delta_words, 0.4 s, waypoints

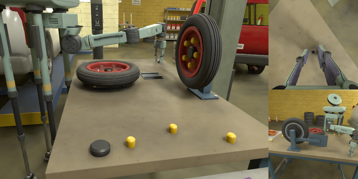R 206 329 1555, 0 100 0, 87 0 -49, 30. Base. Camera 357, 1 35 93, 100 -3 0

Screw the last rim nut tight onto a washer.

R down 6 away 1 tipaway 0 B500500500
